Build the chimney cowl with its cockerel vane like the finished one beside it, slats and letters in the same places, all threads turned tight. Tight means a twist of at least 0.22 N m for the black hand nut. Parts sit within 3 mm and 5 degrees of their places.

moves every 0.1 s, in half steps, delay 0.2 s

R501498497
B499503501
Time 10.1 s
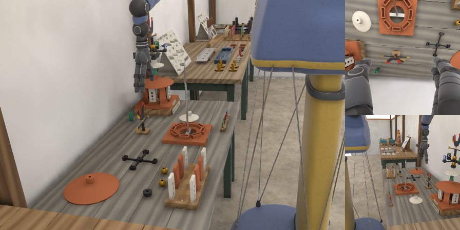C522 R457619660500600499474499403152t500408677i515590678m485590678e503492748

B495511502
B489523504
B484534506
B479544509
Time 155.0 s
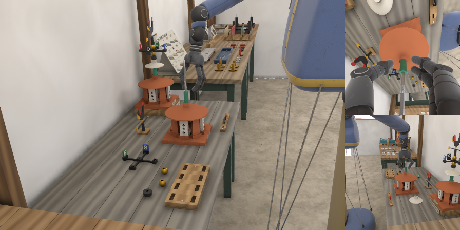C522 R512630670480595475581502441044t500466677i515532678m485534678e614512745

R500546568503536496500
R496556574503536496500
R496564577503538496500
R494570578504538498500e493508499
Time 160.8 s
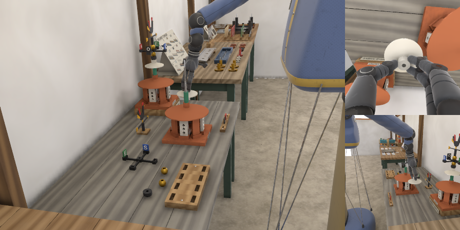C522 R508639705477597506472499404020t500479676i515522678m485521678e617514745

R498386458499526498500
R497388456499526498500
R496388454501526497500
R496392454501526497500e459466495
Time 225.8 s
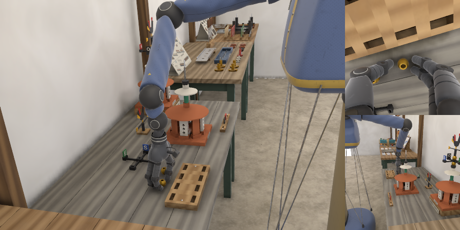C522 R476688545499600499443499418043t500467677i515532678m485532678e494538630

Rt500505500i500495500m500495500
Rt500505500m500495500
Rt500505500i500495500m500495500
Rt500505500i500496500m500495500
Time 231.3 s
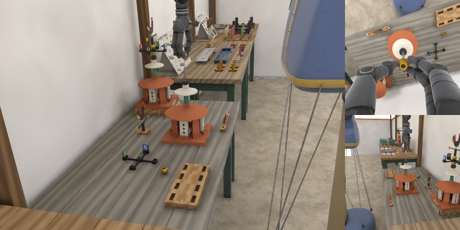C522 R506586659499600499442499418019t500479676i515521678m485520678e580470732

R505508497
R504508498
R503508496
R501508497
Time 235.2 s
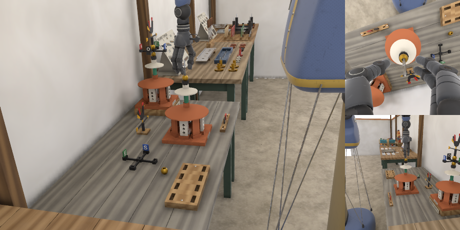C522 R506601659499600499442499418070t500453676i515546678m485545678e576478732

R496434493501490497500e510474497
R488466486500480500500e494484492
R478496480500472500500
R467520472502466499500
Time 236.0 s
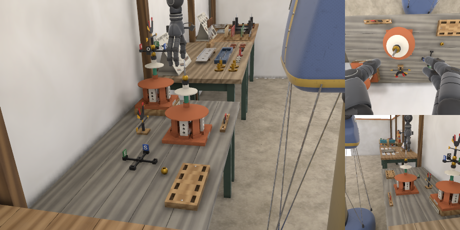C522 R498591652500600500470500405111t500432676i515566678m485566678e569469727

R450566452501462502500e422526460
R449570450501462502500e420534456
R446572449499464503500e424538454
R445574448499462503500e428538454
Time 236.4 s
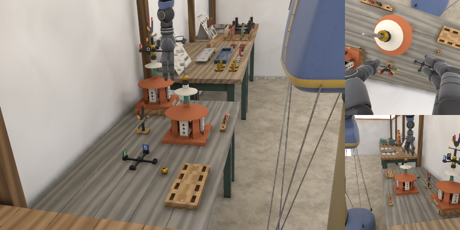C522 R487605643501600500498500400111t500432676i515566678m485566678e552473718

R445574448499462503500e427542448
R445574448499462503500e427546444
R445576448499462503500e432546443
R445576448499462503500e435544442
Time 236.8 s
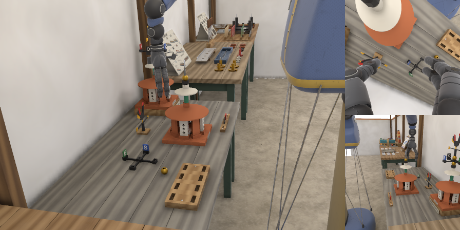C522 R475621632501600499525499403111t500432676i515566678m485566678e535480707

R445576448499462503500
R444574446500462504500e442570442
R447576447500462504500e454584452
R449576450499462503500
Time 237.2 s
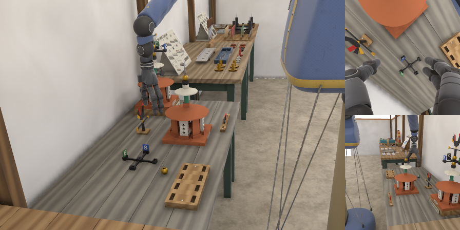C522 R463638621501600499551499414111t500432676i515566678m485566678e520489693

R448576453501462502500
R447570451501462502500
R453576450501462502500
R456572455499464503500e466562436
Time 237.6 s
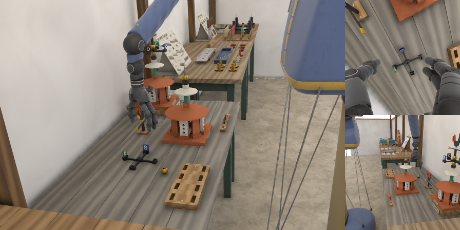C522 R451654611500600499573499432111t500432676i515566678m485566678e510503680

R459568461499464503500e477574449
R468564469499464503500
R479560477501466502500
R486544487502478504500
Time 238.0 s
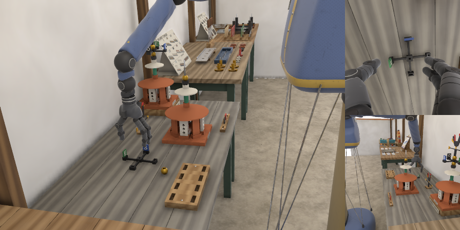C522 R442670602501600499589499454111t500432676i515566678m485566678e502515666

R494530492500488504500
R501514497
hold
R502498499500500500500
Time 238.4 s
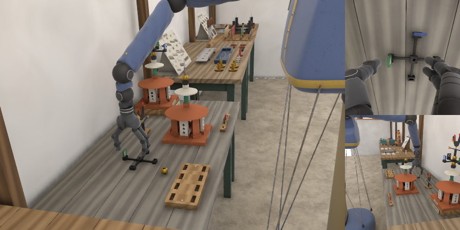C522 R439679600499600499595500468111t500432676i515566678m485566678e500523659

hold
hold
R501504497
R501514497e504530500
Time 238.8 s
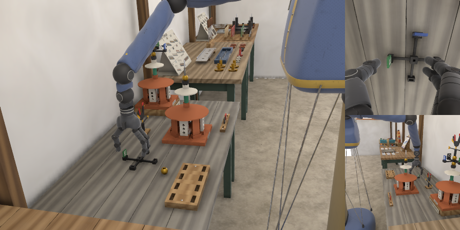C522 R439679600499600499595500468111t500432676i515566678m485566678e500523659

R504528498e507552501
R504536500e508552498
R504530498
R503518496
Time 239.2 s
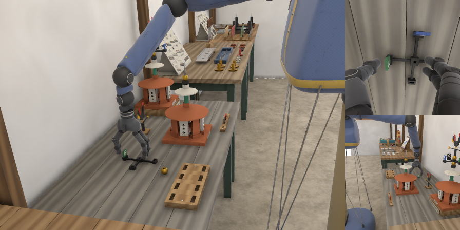C522 R439684600500600499595500468111t500432676i515566678m485566678e501528659

R501506497
hold
hold
R502498499
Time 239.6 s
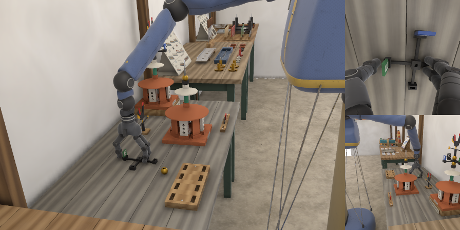C522 R439688599500600499595500468111t500432676i515566678m485566678e501533658

Rt500507500i500496500m500496500
Ri500495500m500495500
Rm500495500
Ri500495500m500495500
Ri500495500m500495500
Rt500501500i500495500m500495500
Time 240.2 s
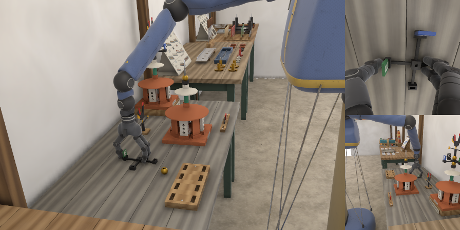C522 R439688600499600499595500468101t500438676i515562678m485562678e501533658

Rt500502500i500495500m500495500
Rt500503500i500495500m500495500
Rt500504500i500495500m500495500
Rt500500501i500499500m500499500
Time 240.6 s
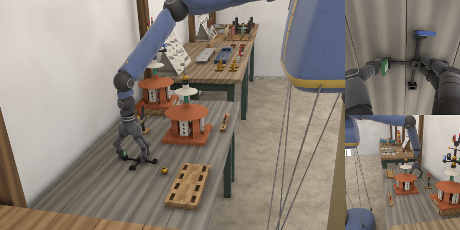C522 R439688599499600499595500468093t500440676i515556678m485556678e501533658

Rt500507500i500495500m500494500
Rt500516500i500489500m500488500
Rt500522498i500484499m500484499
hold
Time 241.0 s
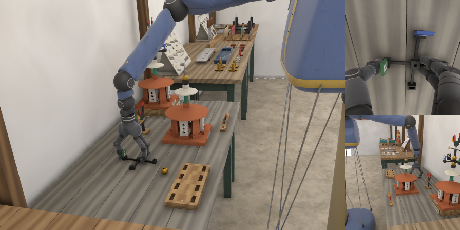C522 R439688600499600499595500468091t500441677i515554678m485554678e501533658

Rt500522498i500483498m500482498
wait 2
R502484499
R503466501500504500500
R509440509500514500500
R521420518500522500500
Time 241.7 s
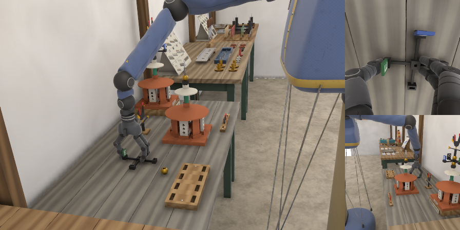C522 R439686600499600499595500468088t500442677i515553678m485553678e501532659

R534408530500530500500e521450561
R542406537499532498500e526448566
R546410544501532497500
R548410547501532497500
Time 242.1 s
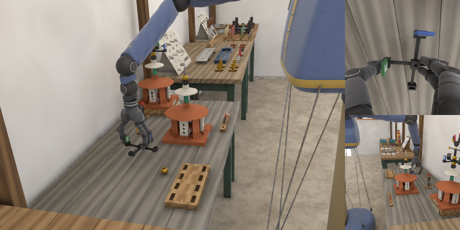C522 R444670605498600499587501451088t500442677i515553678m485553678e505523669

R548410547499530498500
R550412548499530498500
R550412548501528497500e547452563
R552412547501528497500
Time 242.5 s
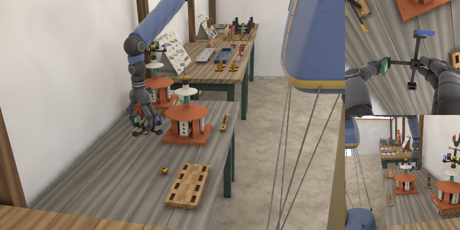C522 R454652615498600499575501433088t500442677i515553678m485553678e514513685

R550412548501528497500
R551412550501530497500e555458557
R550414548498528496500e559456557
R550412548498528496500e564454557
